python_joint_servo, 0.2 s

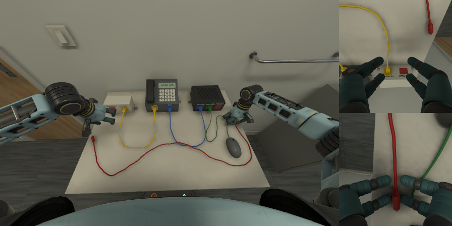R joints 60 61 -76 81 79 -81 -78, 475 -389 -6, -10 -2 -99, -15 99 0, 12, tips 19 -14 109, 19 15 109, -19 16 108, -19 -15 108. L joints 60 79 -63 134 67 -82 -35, 424 281 141, 34 4 -94, -1 100 4, 43, tips 19 30 131, 19 -30 131, -19 -30 131, -19 30 131. Torso joints 678. Base. Head -2 53. Camera 126 -2 570, 60 -2 -80, -3 -100 0
right.servo_j([1.053, 1.059, -1.329, 1.417, 1.375, -1.421, -1.369])
right.gripper.move(0.012)
right.move_thumb(0.019, -0.014, 0.109)
right.move_index(0.019, 0.015, 0.109)
right.move_middle(-0.019, 0.016, 0.108)
right.move_ring(-0.019, -0.015, 0.108)
left.servo_j([1.051, 1.374, -1.097, 2.338, 1.168, -1.440, -0.617])
left.gripper.move(0.043)
left.move_thumb(0.019, 0.030, 0.131)
left.move_index(0.019, -0.030, 0.131)
left.move_middle(-0.019, -0.030, 0.131)
left.move_ring(-0.019, 0.030, 0.131)
torso.move(0.678)
base.move(0.000, 0.000, 0.000)
head.move(-0.030, 0.925)

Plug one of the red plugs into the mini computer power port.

right.servo_j([1.051, 1.057, -1.331, 1.412, 1.375, -1.419, -1.372])
right.gripper.move(0.003)
right.move_thumb(0.019, -0.008, 0.109)
right.move_index(0.019, 0.010, 0.109)
right.move_middle(-0.019, 0.012, 0.109)
right.move_ring(-0.019, -0.011, 0.109)
left.servo_j([1.051, 1.372, -1.096, 2.337, 1.168, -1.441, -0.617])
left.move_thumb(0.019, 0.029, 0.131)
head.move(-0.032, 0.923)
